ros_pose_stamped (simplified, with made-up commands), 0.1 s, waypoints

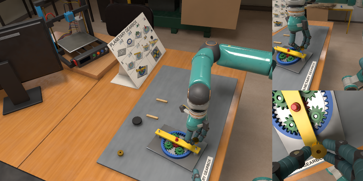R 443 -62 828, 0 1 -100, -65 -76 -1, 15, tips 0 -17 145, 12 16 146, -12 15 147. L 374 170 958, -4 -96 -26, -100 5 -5, 126, tips 0 75 145, 12 -74 147, -12 -74 147. Base. Camera 474 504 1575, 22 -73 -65, -97 -20 -12
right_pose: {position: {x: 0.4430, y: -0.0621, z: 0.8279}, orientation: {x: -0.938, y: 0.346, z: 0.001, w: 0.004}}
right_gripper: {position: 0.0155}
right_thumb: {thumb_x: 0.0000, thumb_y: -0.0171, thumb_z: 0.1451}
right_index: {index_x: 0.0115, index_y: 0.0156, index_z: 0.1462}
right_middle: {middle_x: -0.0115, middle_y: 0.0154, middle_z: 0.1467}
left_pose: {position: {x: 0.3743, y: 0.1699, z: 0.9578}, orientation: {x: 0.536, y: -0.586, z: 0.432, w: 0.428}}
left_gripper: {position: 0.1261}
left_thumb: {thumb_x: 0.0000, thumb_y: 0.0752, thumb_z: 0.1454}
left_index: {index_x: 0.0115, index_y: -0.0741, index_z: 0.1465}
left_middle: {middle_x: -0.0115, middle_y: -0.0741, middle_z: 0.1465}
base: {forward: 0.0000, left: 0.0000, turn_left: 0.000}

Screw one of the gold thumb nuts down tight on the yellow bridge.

right_pose: {position: {x: 0.4394, y: -0.0442, z: 0.8280}, orientation: {x: -0.959, y: 0.283, z: 0.001, w: 0.003}}
right_gripper: {position: 0.0009}
right_thumb: {thumb_x: 0.0000, thumb_y: -0.0065, thumb_z: 0.1410}
right_index: {index_x: 0.0115, index_y: 0.0075, index_z: 0.1441}
right_middle: {middle_x: -0.0115, middle_y: 0.0070, middle_z: 0.1435}
left_pose: {position: {x: 0.3743, y: 0.1698, z: 0.9580}, orientation: {x: 0.535, y: -0.586, z: 0.432, w: 0.428}}
base: {forward: -0.0004, left: -0.0005, turn_left: 0.000}
